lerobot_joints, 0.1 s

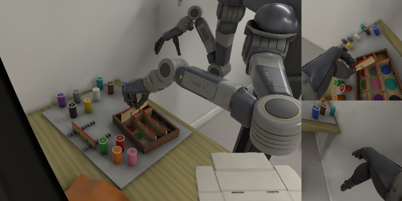R joints 95 9 -54 137 31 -108 -21, 324 -315 112, 0 0 -100, 100 0 0, 96, tips 15 -12 123, 21 106 124, 4 106 125, -13 107 122, -28 104 102. L joints 74 82 -99 120 63 -44 23, 446 186 127, 11 -7 -99, -85 51 -13, 0, tips 15 -39 123, 24 -52 125, 7 -53 124, -10 -43 56, -22 -42 51. Torso joints 572. Base. Camera 384 872 627, 1 -82 -57, -100 -5 5
{"right_j1.pos": 94.5, "right_j2.pos": 8.5, "right_j3.pos": -53.9, "right_j4.pos": 136.6, "right_j5.pos": 30.8, "right_j6.pos": -107.6, "right_j7.pos": -20.6, "right_grip.pos": 100, "right_thumb_x.pos": 14.9, "right_thumb_y.pos": -12.0, "right_thumb_z.pos": 123.1, "right_index_x.pos": 21.1, "right_index_y.pos": 105.6, "right_index_z.pos": 124.2, "right_middle_x.pos": 3.9, "right_middle_y.pos": 106.3, "right_middle_z.pos": 125.3, "right_ring_x.pos": -12.6, "right_ring_y.pos": 106.7, "right_ring_z.pos": 121.6, "right_little_x.pos": -28.2, "right_little_y.pos": 104.3, "right_little_z.pos": 102.2, "left_j1.pos": 74.4, "left_j2.pos": 82.1, "left_j3.pos": -99.0, "left_j4.pos": 120.0, "left_j5.pos": 62.9, "left_j6.pos": -43.8, "left_j7.pos": 22.5, "left_grip.pos": 0, "left_thumb_x.pos": 14.7, "left_thumb_y.pos": -39.2, "left_thumb_z.pos": 123.4, "left_index_x.pos": 24.4, "left_index_y.pos": -52.3, "left_index_z.pos": 125.4, "left_middle_x.pos": 6.7, "left_middle_y.pos": -53.3, "left_middle_z.pos": 124.4, "left_ring_x.pos": -10.0, "left_ring_y.pos": -43.4, "left_ring_z.pos": 55.6, "left_little_x.pos": -22.1, "left_little_y.pos": -41.7, "left_little_z.pos": 50.8, "t1.pos": 571.6, "forward.pos": 0.0, "left.pos": 0.0, "turn_left.pos": 0.0}

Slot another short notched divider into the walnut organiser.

{"right_j1.pos": 94.4, "right_j2.pos": 8.8, "right_j3.pos": -53.9, "right_j4.pos": 136.6, "right_j5.pos": 30.9, "right_j6.pos": -107.7, "right_j7.pos": -20.3, "right_grip.pos": 100, "right_thumb_x.pos": 14.9, "right_thumb_y.pos": -12.0, "right_thumb_z.pos": 123.1, "right_index_x.pos": 21.1, "right_index_y.pos": 105.6, "right_index_z.pos": 124.3, "right_middle_x.pos": 3.9, "right_middle_y.pos": 106.3, "right_middle_z.pos": 125.3, "right_ring_x.pos": -12.6, "right_ring_y.pos": 106.7, "right_ring_z.pos": 121.6, "right_little_x.pos": -28.2, "right_little_y.pos": 104.3, "right_little_z.pos": 102.2, "left_j1.pos": 76.4, "left_j2.pos": 85.3, "left_j3.pos": -101.0, "left_j4.pos": 119.8, "left_j5.pos": 75.6, "left_j6.pos": -38.5, "left_j7.pos": 6.8, "left_grip.pos": 0, "left_thumb_x.pos": 16.9, "left_thumb_y.pos": -57.5, "left_thumb_z.pos": 115.8, "left_index_x.pos": 21.4, "left_index_y.pos": -42.2, "left_index_z.pos": 121.3, "left_middle_x.pos": 5.7, "left_middle_y.pos": -45.0, "left_middle_z.pos": 120.0, "left_ring_x.pos": -10.3, "left_ring_y.pos": -42.8, "left_ring_z.pos": 55.8, "left_little_x.pos": -21.5, "left_little_y.pos": -41.8, "left_little_z.pos": 51.2, "t1.pos": 571.0, "forward.pos": -0.3, "left.pos": 0.0, "turn_left.pos": 0.0}
